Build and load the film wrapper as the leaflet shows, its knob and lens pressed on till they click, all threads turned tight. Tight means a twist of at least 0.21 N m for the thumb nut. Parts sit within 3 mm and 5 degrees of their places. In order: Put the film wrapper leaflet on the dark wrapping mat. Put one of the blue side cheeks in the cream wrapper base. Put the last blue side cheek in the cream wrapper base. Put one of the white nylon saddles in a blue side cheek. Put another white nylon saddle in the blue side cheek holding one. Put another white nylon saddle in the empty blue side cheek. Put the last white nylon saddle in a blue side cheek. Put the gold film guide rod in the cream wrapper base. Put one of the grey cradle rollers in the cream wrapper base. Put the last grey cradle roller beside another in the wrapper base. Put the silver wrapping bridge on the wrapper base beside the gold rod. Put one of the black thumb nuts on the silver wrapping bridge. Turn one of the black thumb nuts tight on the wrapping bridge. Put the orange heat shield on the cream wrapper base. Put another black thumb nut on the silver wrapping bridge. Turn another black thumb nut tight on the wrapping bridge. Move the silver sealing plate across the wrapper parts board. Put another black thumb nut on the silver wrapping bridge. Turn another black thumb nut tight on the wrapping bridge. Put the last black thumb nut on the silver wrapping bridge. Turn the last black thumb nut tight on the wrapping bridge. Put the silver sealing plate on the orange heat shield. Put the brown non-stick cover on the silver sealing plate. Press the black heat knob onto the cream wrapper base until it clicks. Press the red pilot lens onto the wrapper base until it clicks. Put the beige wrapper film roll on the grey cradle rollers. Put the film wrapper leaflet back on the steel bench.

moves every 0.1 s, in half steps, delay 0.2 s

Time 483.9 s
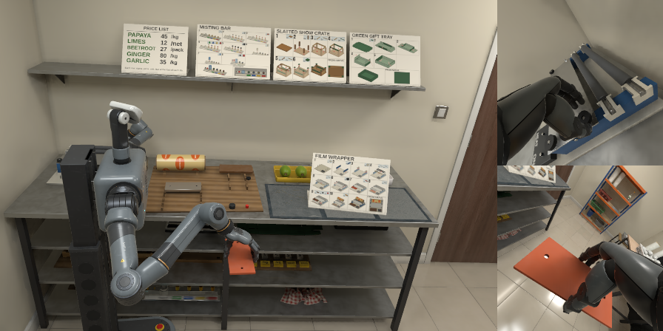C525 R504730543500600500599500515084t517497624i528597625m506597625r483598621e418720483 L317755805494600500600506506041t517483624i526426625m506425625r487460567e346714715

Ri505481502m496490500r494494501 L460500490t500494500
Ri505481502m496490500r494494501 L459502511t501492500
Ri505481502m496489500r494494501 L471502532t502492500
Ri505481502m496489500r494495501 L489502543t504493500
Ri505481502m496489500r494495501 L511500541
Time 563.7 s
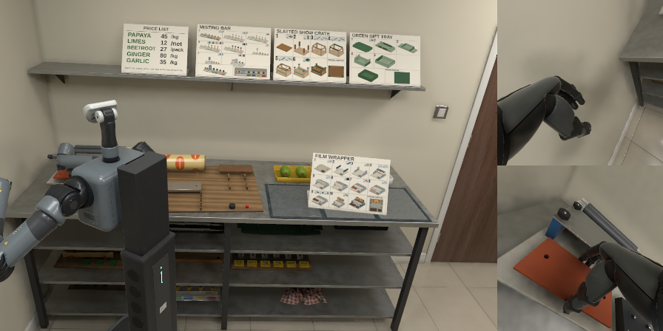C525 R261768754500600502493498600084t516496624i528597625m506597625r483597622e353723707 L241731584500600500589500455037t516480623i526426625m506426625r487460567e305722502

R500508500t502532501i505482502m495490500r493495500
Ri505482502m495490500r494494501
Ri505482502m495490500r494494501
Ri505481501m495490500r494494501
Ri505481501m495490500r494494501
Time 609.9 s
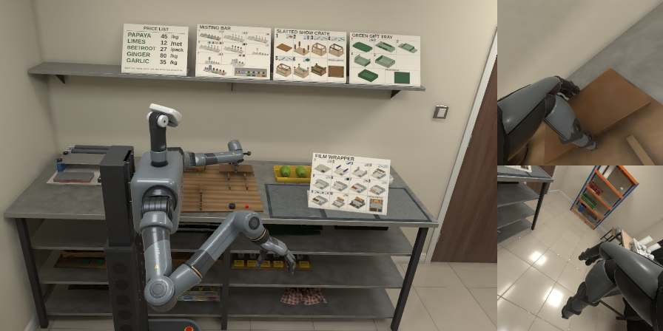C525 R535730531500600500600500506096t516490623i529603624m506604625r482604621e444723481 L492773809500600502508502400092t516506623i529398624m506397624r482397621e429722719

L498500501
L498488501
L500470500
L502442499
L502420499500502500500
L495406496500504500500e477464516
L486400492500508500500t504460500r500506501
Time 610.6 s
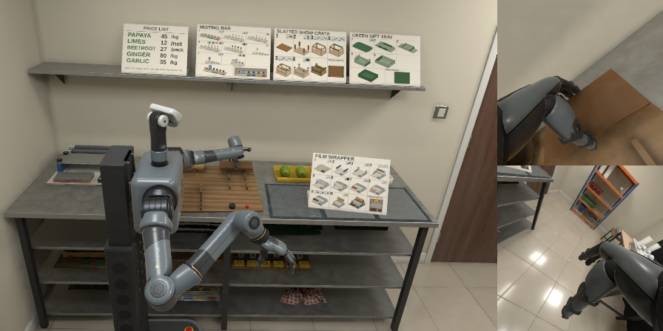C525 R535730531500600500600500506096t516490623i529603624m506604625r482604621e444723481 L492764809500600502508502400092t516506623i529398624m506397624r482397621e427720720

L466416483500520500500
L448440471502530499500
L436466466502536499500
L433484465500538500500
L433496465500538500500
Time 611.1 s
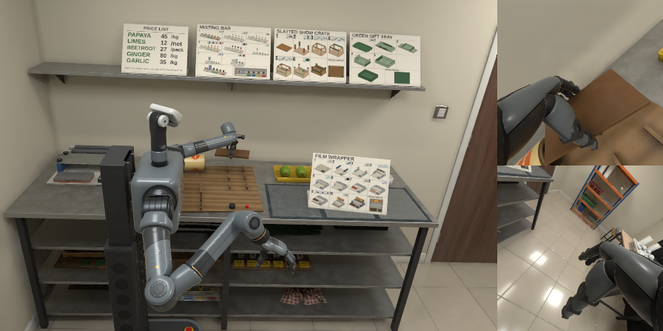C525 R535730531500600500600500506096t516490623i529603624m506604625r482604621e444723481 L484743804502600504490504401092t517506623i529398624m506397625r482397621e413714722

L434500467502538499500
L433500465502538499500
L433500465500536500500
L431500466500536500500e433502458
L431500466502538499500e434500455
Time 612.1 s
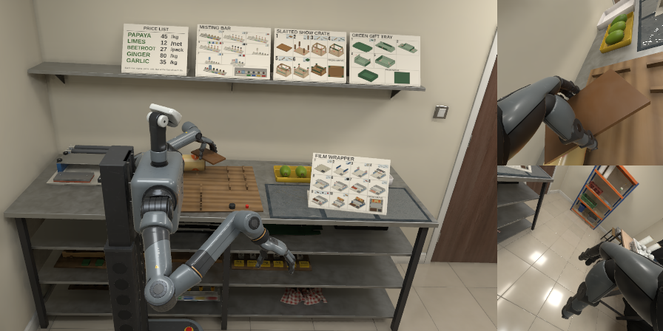C525 R535730531500600500600500506096t516490623i529603624m506604625r482604621e444723481 L448742786506600506429509431092t517506623i529398624m506397625r482397621e374720702

L432500468499538498500e489524467
L434502467499538498500
L434502467499536498500
L431502466501536497500t502460500r500506501
L433500465501536497500e491504482
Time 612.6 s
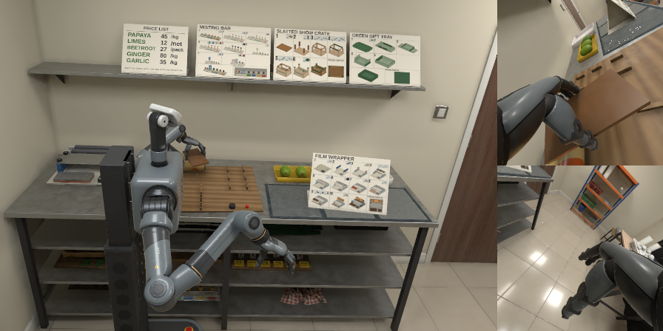C525 R535730531500600500600500506096t516490623i529603624m506604625r482604621e444723481 L430742777509599504409510460092t517506623i529398624m506397625r482397621e367722692

L439500469499534498500e504514491
L448502475499530498500e505510497
L462502483499522498500
L474502488497512499500
L486502492498506501500
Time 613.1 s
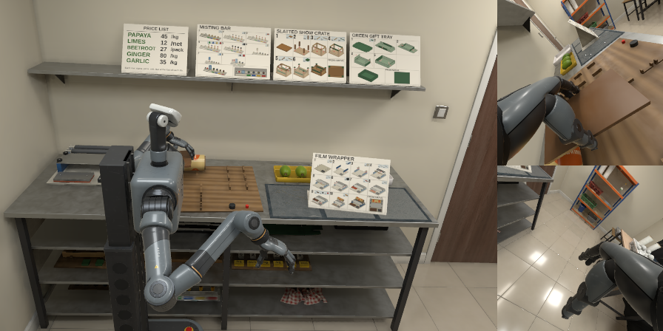C525 R535730531500600500600500506096t516490623i529603624m506604625r482604621e444723481 L414742770512599502401513490092t517506623i529398624m506397625r482397621e365724688

hold
hold
hold
hold
L500498500
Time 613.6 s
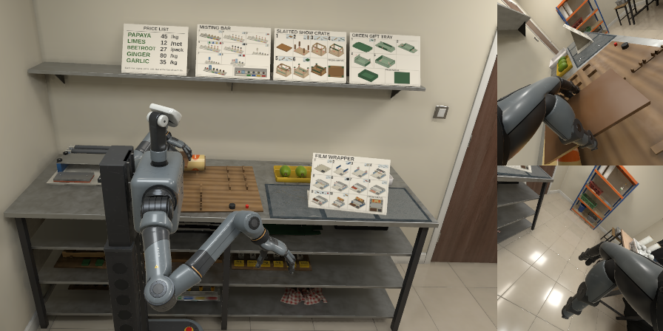C525 R535730531500600500600500506096t516490623i529603624m506604625r482604621e444723481 L412742768512599501401512494092t517506623i529398624m506397625r482397621e365723687

B500500504
B500500514
B500500527
R501500502 L497500499 B500500539
L496500500 B500500549
L496500502499500498500t501461500r500507502 B500500558
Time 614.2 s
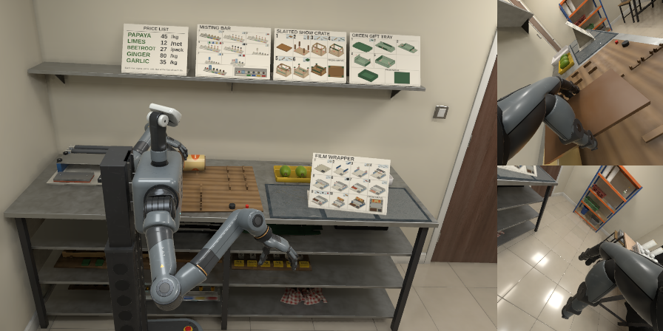C525 R538730537500600501599500512096t516490623i529603624m506604625r482604621e448723483 L403742768512599502401512489092t517506623i529398624m506397625r482397621e361723686

R501500502 B500500565
L499498498 B500500571
B500500575
Li498525502r500506501 B500500578
L498500500 B500500580
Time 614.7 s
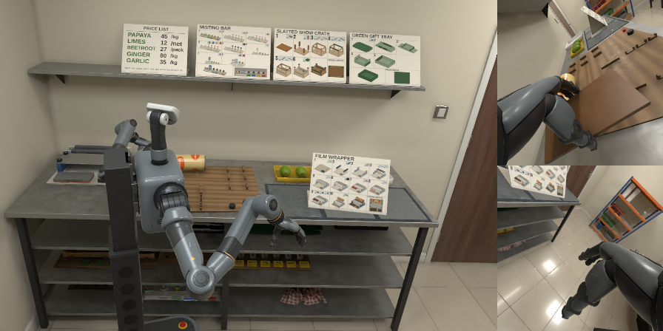C525 R549730570500600500594500534096t516490623i529603624m506604625r482604621e473723494 L363742763512599504407513466092t516506623i529398624m506397625r482397622e343723674

B500500579
B500500576
B500500570
B500500564
L502498498t504461500r500506501 B500500556
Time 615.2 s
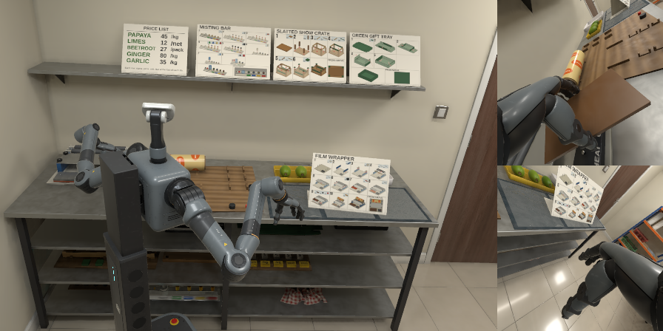C525 R551730612500600500580500560096t516490623i529603624m506604625r482604621e500723518 L317743743510599507421513441092t516507623i529399624m506398625r482397621e324723652

R500500498 L502498500 B500500547
B500500537
R500500498 L502498500 B500500526
B500500514
R501500496 L504498501
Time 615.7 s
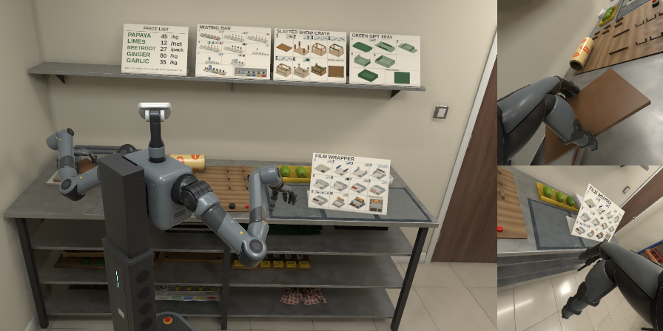C525 R546730637500600500568500574096t516490623i529603624m506604625r482604621e514723538 L292742724509599509433513427092t517507623i529399624m506398625r482397621e315723634

hold
L502500500
hold
hold
hold
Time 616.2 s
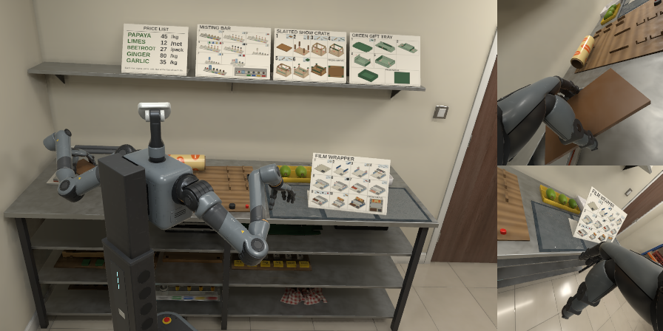C525 R545730639500600501567500575096t516490623i529603624m506604625r482604621e515723540 L291742722509599509434513426092t517507623i529399624m506398625r482397621e314723632

hold
L489500512500492500500
L475502525500480500500
L459504539498468500500
L446504553498460501500
L432504566500450502500
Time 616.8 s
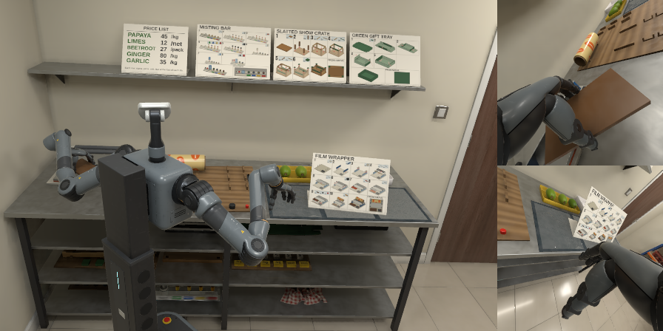C525 R545730639500600501567500575096t516490623i529603624m506604625r482604621e515723540 L289743725508599510439513422092t517507623i529399624m506398625r482397621e314723633

L424506574500442502500
L419512579498438501500
L422520576500440502500
L438540559501454502500
L459560539501470502500
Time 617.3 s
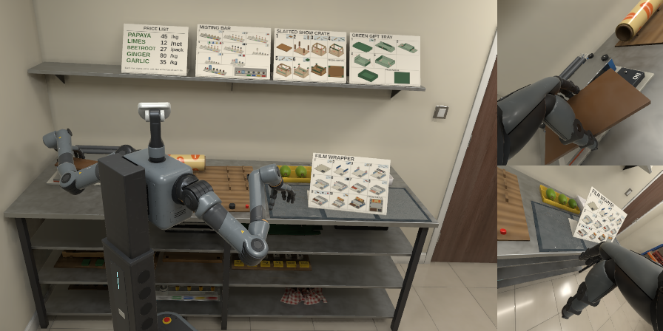C525 R545730639500600501567500575096t516490623i529603624m506604625r482604621e515723540 L270745743504599509482510402092t517507623i529399624m506398625r482397621e311720645

L479568520501484502500
L493564504501492502500t501461500r500506501
L498552500
L500534500
L500516500
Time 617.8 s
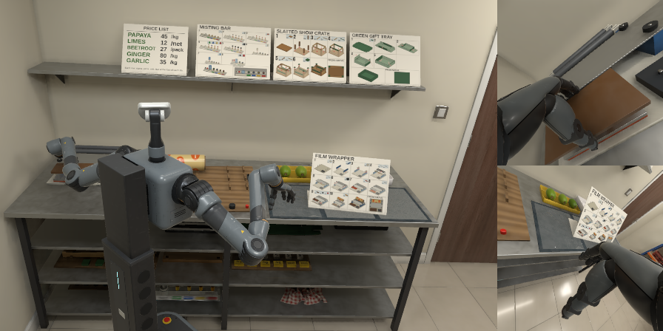C525 R545730639500600501567500575096t516490623i529603624m506604625r482604621e515723540 L261760753501599510508510401092t517507623i529399624m506398625r482397621e313723654

L500506498
hold
hold
hold
L500506498
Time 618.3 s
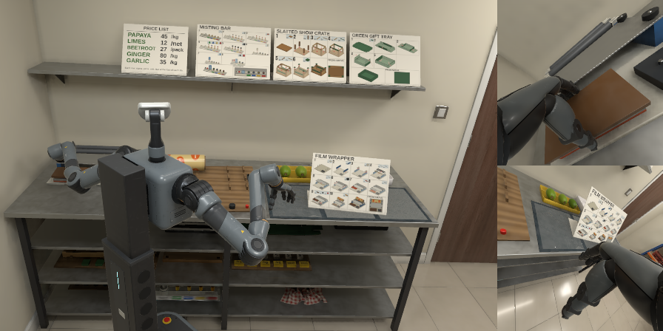C525 R545730639500600501567500575096t516490623i529603624m506604625r482604621e515723540 L261765753501599510508510401092t516507623i529399624m506398625r482397621e315725654

L501512496498502501500
L501510496
hold
hold
Lt503461500r500506501
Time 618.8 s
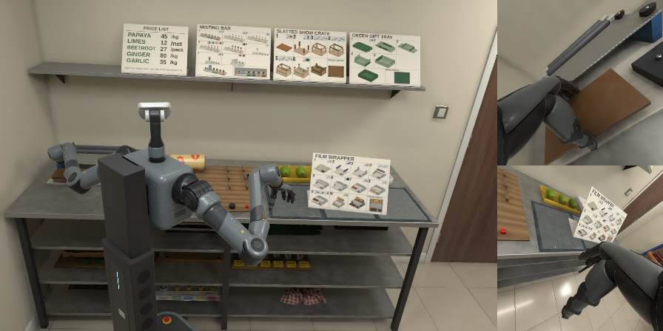C525 R545730639500600501567500575096t516490623i529603624m506604625r482604621e515723540 L261767752500600509507509401092t516507623i529399624m506398625r482397621e315725654

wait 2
L500504502
L500508502500498500500t503461500r499507501
L500510502
L500508502
L500504502
hold
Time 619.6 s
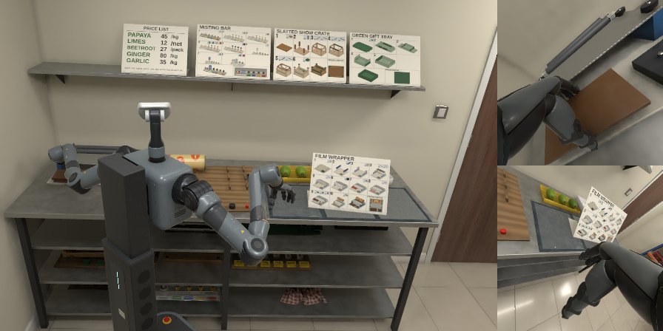C525 R545730639500600501567500575096t516490623i529603624m506604625r482604621e515723540 L261769752500600509508509401092t517507623i529399624m506398625r482398621e315726654

hold
hold
L500502498
L500506498
L500506500
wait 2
